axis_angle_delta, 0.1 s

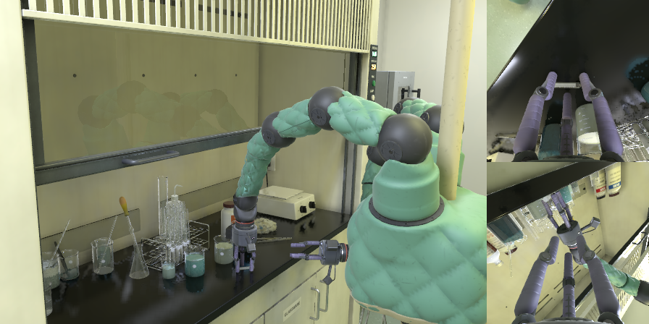R 442 -110 75, 80 60 1, -59 78 -20, 32. L 591 -26 17, 5 -5 -100, 25 97 -4, 42. Camera -242 1191 670, 56 -81 -19, -82 -57 1

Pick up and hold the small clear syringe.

right position: 0.0 0.0 0.0
left position: 0.1 0.0 -0.5; rotation: -0.79 -0.53 0.30 0.1; gripper: 2.7
